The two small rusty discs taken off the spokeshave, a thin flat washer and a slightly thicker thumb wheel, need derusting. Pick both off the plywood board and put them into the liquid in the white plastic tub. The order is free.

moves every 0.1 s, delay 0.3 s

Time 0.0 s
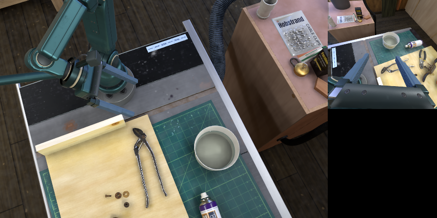C570 R484672319574567494495496400080

hold
R499502497
R497506493500501500492
R494513484500503499500
R491520474500505498484
R487528464500507498500
R484534456500508498475
R482538451500509497500
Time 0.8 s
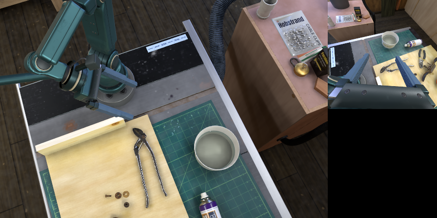C570 R483674316575566493493497400080

R481539449500509497492
R481540448500510497500
R481540448499510498492
R481540448499510498500
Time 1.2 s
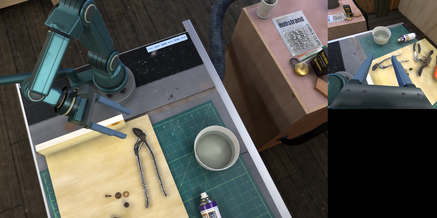C570 R477686300576563487484498401047

R481540448499510498494
R483540450500510498500
R487540454500509498500
R492537463500508498500
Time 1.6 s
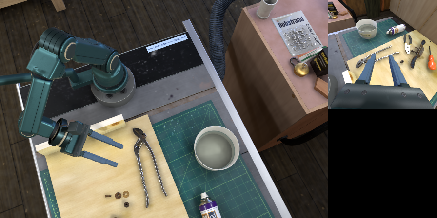C570 R472698285577561479475499403039

R497534472499507498500
R501527482499506499500
R504519489499504500497
R503511495500503500497
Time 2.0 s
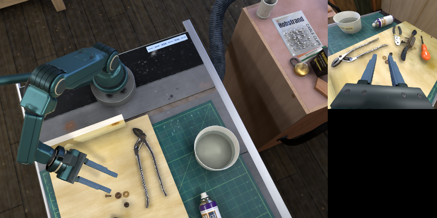C570 R467714267576558472465500406033

R502505498500501500500
hold
hold
hold
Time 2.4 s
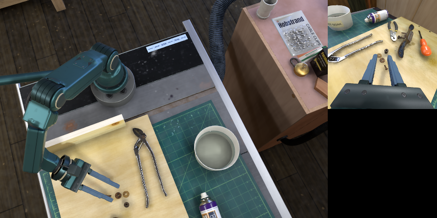C570 R468720264575558468461500408030

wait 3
R501502500
R501504499
R502506499
R502506499
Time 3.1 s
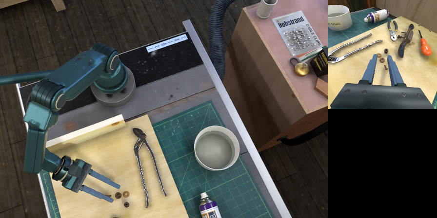C570 R469720264575558468460500408030

R502506499
R501506499
R501506499
R501506499
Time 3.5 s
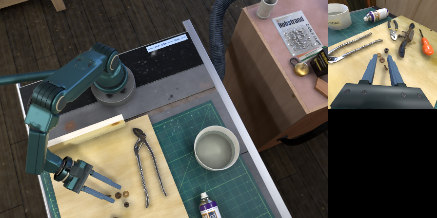C570 R469722263575557468460500408030

R501506499
R501506499
R501505499
R501504499
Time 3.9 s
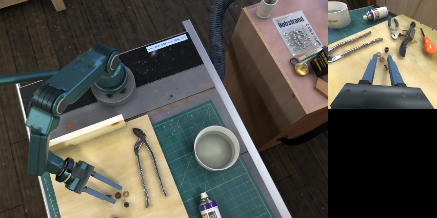C570 R470724263575558468460500408030

R502504499
R502504499
R502504499
R501503499
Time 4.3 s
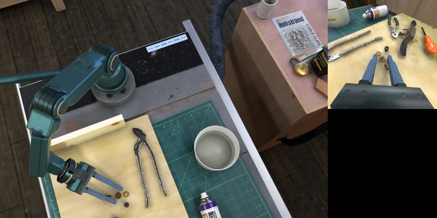C570 R470726263575557468460500408030

R500500500
R499500501
hold
hold
hold
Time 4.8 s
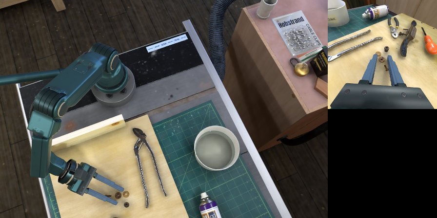C570 R470727262575557467460500408030

hold
R500500500500500500484
hold
hold
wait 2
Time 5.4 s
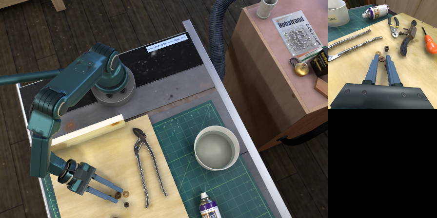C570 R470727262575557468460500408018

R500497500500500500495
R500493500
R499486501
R499482501
R499485501
hold
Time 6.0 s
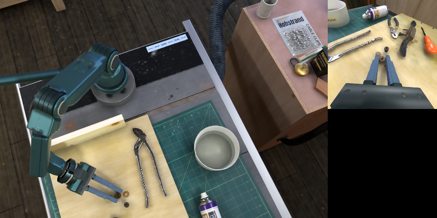C570 R470724263575558468460500408018

hold
hold
R504497502
R510493505500499501500
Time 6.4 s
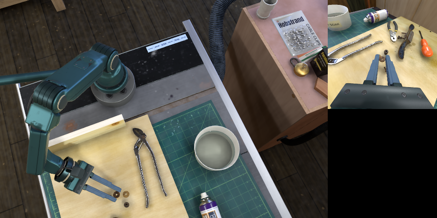C570 R470721263575557468460500408018

R520486509500497501500
R530480514501496502500
R540474519501494502500
R547472523501493503500
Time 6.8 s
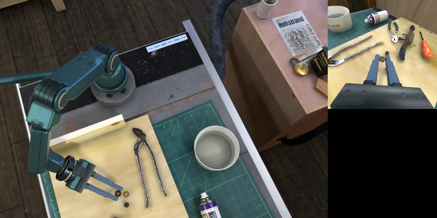C570 R473719264575558468461499408018

R552475525501493503500
R555480527501493503500
R557487528501493502500
R559493529501492502500
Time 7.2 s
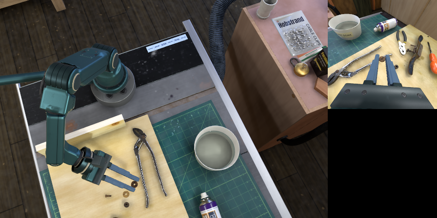C570 R488710272574561474468499405018

R560498529501492502500
R560499529501493503500
R560500530501493503500
R560500530501493503500
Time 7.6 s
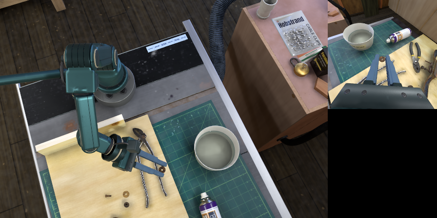C570 R506706280574564480475499403018

R560501529501493503500
R557503527501493502500
R550509523501494502500
R542517518501495502500
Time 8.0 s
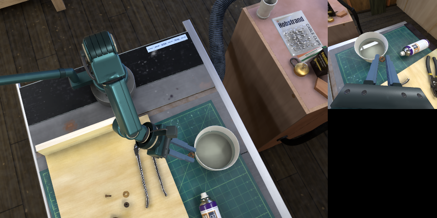C570 R529706292572568488484499401018

R531527511501496502500
R522535506501497501500
R514538502500497501500
R509535500
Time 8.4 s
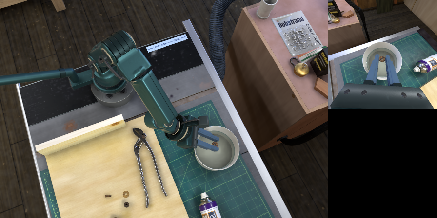C570 R545711300571570493491500400018

R506527499
R503518499500499500500
R502510499
hold
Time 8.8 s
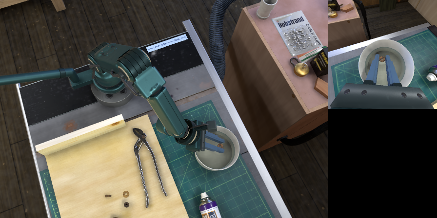C570 R548722300571571495493500400018

hold
hold
R500500500500500500513
hold
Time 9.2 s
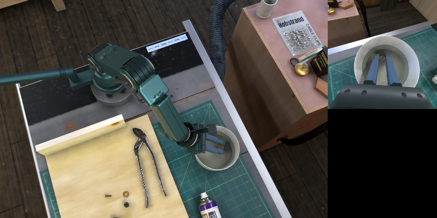C570 R549726300571571496494500400018

hold
hold
R499499500
R498495500500501500500
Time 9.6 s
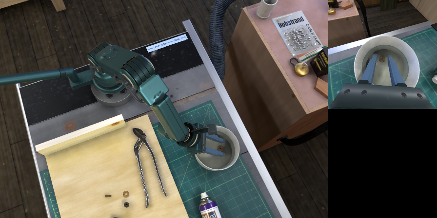C570 R549726300571571496494500400031

R497489499500502500500
R495478497500503500500
R491468496500504500500
R485462493499507499500
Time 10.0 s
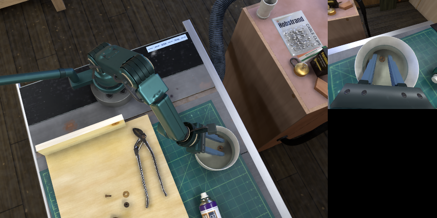C570 R549725300571571495493500400031

R478461490499510499500
R468468486499513498500
R460477483499516498500
R451487479498519497500
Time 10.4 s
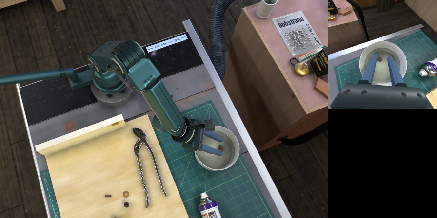C570 R545714298571570490487499401031

R445495477498521497500
R442499476498522497500
R441500476498523498500
R440501475497523498500
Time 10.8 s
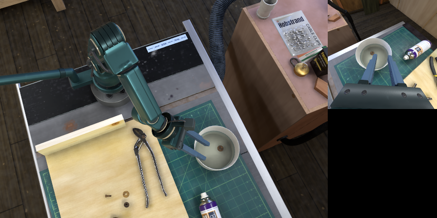C570 R528706291569567473465498406031

R440502475497523498500
R440505475497523498500
R441508476498523497500
R441513477498524497500
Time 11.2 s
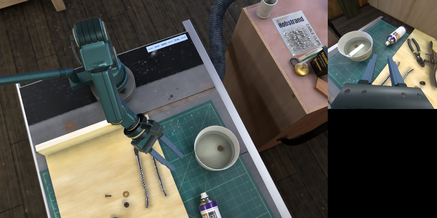C570 R507706282561564453441498419031

R443517477498524498500
R449521477498522498500
R457524478498520498500
R469526481498517499500
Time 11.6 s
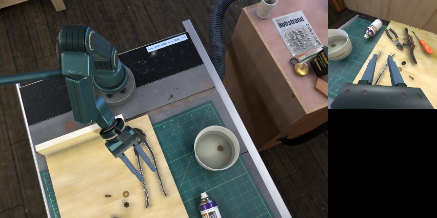C570 R490709275550561439423499436031

R480525484498514499500
R489520489499510500500
R495514493499507500500
R499507496
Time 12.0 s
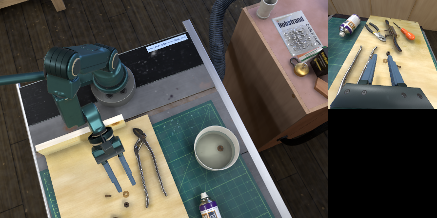C570 R476718267535558427410500457031

hold
hold
hold
R502505498
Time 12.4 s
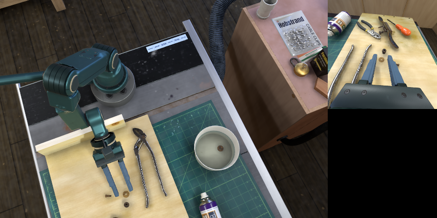C570 R475722265531557424407500462031

R503509496
R503512495
R502511495
R501508497
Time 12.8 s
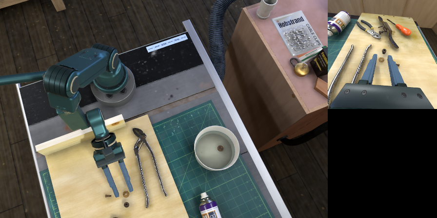C570 R475723264531557424407500462031

R501506499
hold
R500502500
hold
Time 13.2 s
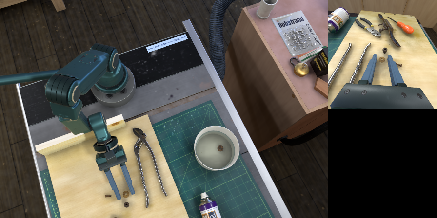C570 R476727263531557424407500462031

R500502501501500500483
hold
hold
R500502500
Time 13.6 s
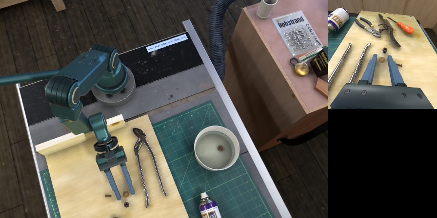C570 R476727263531557424407500462031

R500501500
R500498500501500500495
R500494500
R500487501
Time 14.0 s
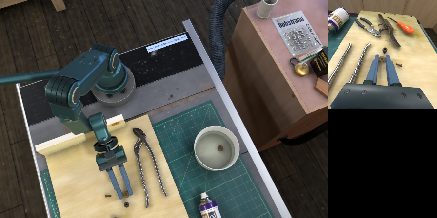C570 R476727263531557424407500462018

R499482502
R499485502
hold
hold
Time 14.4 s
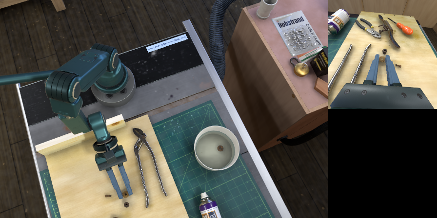C570 R476723263531558424407500462018

hold
R505496502500498500500
R511492504500496501500
R522484509501491501500
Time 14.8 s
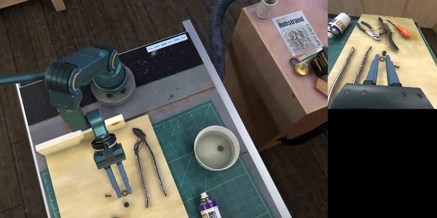C570 R475721263531558424407500462018

R532477513502487502500
R542472518502482502500
R549471521502479502500
R554475523503478503500
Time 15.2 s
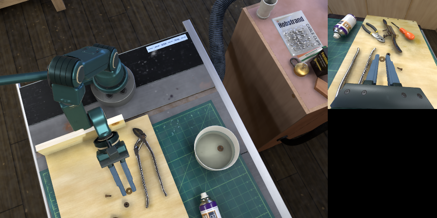C570 R480717265535558427410499456018

R557482525503478503500
R560489526503478503500
R562495527503477502500
R563499528503477502500
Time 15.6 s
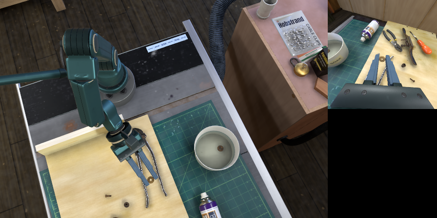C570 R497708273549562439423498436018

R563501529503477502500
R563502529503478503500
R561503527503478503500
R554509523502480502500
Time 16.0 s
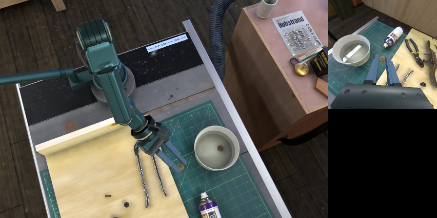C570 R521706284562566458446498416018

R545516519502482502500
R533527512502486501500
R523535507502489501500
R515538502502492501500
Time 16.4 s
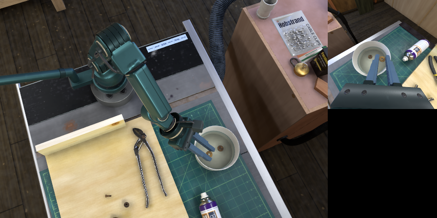C570 R541709292568569476468498405018

R509536500501494501500
R505528499501496500500
R503520499
R502511499500499500500
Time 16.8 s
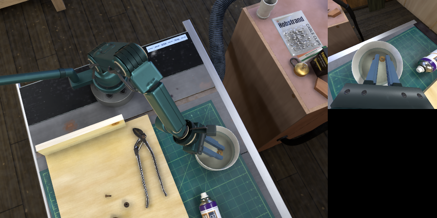C570 R548721294569571485480500402018

R501505500
hold
hold
R500500500500500500513
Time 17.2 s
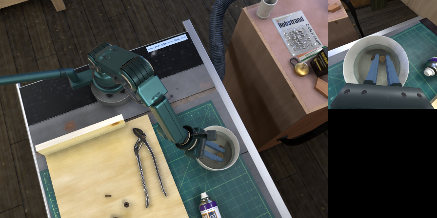C570 R548726294569571487481500402018

hold
hold
hold
R500499500
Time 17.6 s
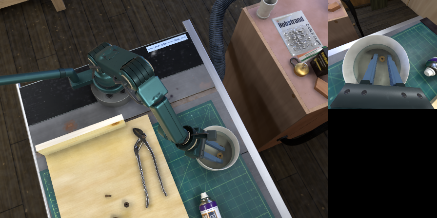C570 R548726294569571487482500402031

R499495501
R497489501
R495479501
R494468501
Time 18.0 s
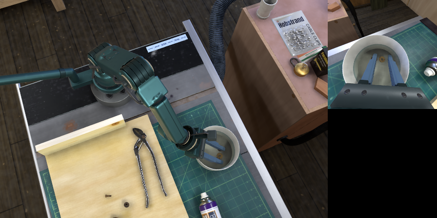C570 R548726294569571487481500402031

R493457502500500498500
R492450502500500496500
R492450501499500494500
R493454501499500494500
